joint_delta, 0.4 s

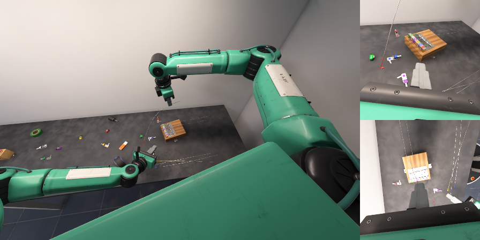R joints 92 34 -94 102 89 -94 -20, 573 -152 311, -1 -14 -99, -100 4 0, 0. L joints 64 33 -119 119 155 53 98, 460 -7 114, 65 -60 -47, -68 -73 0, 0. Torso joints 808. Base. Head -22 51. Camera 126 -29 752, 57 -23 -78, -38 -93 0

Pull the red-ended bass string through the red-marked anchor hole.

R498347500436514503588500 L501500500501501501499500 B500500500
